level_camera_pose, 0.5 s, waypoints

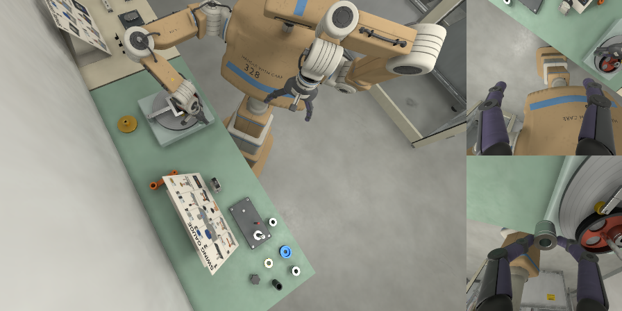R -66 994 504, 19 96 19, -72 0 69, 33, tips 0 -23 146, 0 26 146. L 240 613 357, 0 100 0, -91 0 40, 126, tips 0 75 146, 0 -74 147. Base. Camera 1144, 9 95 30, 100 -10 0
R484749376519596519428500569033t500500500i500500500 L560653339500600500409500540126t500500500i500500500 B500500500

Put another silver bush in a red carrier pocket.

R463747398507596526403500526018t500529487i500459480
